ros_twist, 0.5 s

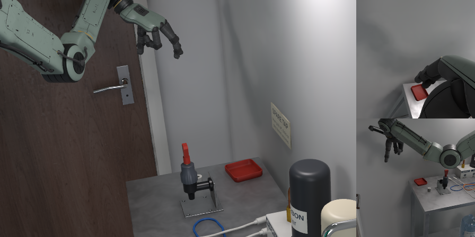R 445 554 341, 9 14 -99, 83 -55 0, 115, tips 19 -13 147, 30 125 149, 8 126 150, -13 49 80. Camera 467 -1144 821, 1 92 -39, 99 -6 -12

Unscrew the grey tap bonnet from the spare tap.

twist: {linear: {x: 0.042, y: -0.110, z: -0.038}, angular: {x: 0.19, y: -0.16, z: -0.16}}
gripper: {position: 0.094}
thumb: {thumb_x: 0.000, thumb_y: 0.025, thumb_z: 0.003}
index: {index_x: 0.001, index_y: -0.033, index_z: 0.002}
middle: {middle_x: 0.001, middle_y: -0.027, middle_z: 0.000}
ring: {ring_x: 0.000, ring_y: 0.000, ring_z: 0.000}
